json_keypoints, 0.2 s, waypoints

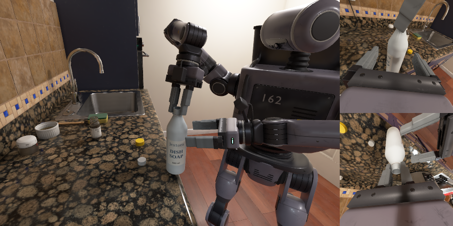R 416 -267 237, 33 1 -94, 0 100 1, 25. L 405 -216 173, 26 -94 -21, -96 -26 -1, 94. Camera 825 -38 425, -78 -49 -39, -54 84 3
{"right": {"points": [376.5, -267.4, 350.6, 416.3, -289.2, 237.2, 416.5, -244.1, 237.6]}, "left": {"points": [374.2, -102.4, 197.4, 350.3, -230.7, 172.3, 460.3, -200.7, 173.1]}}

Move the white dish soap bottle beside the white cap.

{"right": {"points": [376.1, -267.4, 352.0, 416.1, -276.7, 238.8, 416.2, -256.7, 238.9]}, "left": {"points": [373.8, -102.2, 197.6, 349.9, -230.4, 172.4, 459.9, -200.4, 173.3]}}
